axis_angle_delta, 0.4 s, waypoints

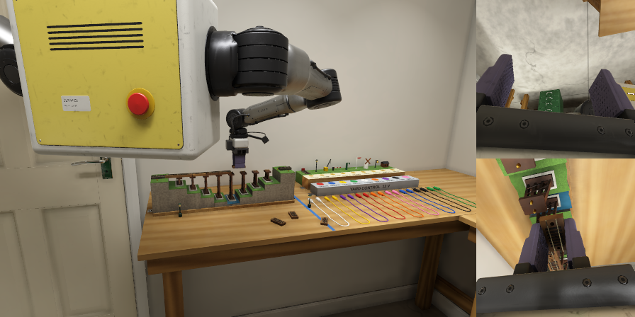R 533 -117 170, -1 0 -100, -93 -37 0, 23. L 302 410 602, 0 0 -100, 0 -100 0, 94. Base. Camera -502 -285 444, 96 16 -24, 16 -99 0

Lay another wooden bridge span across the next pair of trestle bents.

right position: 2.1 0.9 -1.1; rotation: -0.06 -0.73 0.68 0.3; gripper: 0.0
left position: 0.0 0.0 0.0
base: 0.0 0.0 0.0
